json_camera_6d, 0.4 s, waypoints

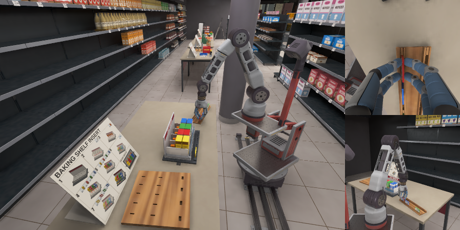R 221 13 1394, 3 87 49, -91 -18 38, 2, tips 18 -7 148, 18 10 147, -18 10 147, -18 -12 146. Base. Camera 747, -4 -87 -49
{"arm": {"position": [0.221, 0.013, 1.394], "rotation": [-0.414, 0.459, -0.786, -0.910, -0.176, 0.376], "gripper": 0.002, "thumb": [0.018, -0.007, 0.148], "index": [0.018, 0.010, 0.147], "middle": [-0.018, 0.010, 0.147], "ring": [-0.018, -0.012, 0.146]}, "base": [0.000, 0.000, 0.000]}

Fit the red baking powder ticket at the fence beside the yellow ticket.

{"arm": {"position": [0.221, 0.008, 1.391], "rotation": [-0.415, 0.459, -0.786, -0.909, -0.177, 0.377], "gripper": 0.000, "thumb": [0.018, -0.003, 0.146], "index": [0.018, 0.004, 0.145], "middle": [-0.018, 0.002, 0.145], "ring": [-0.018, -0.006, 0.146]}, "base": [0.000, 0.000, 0.000]}
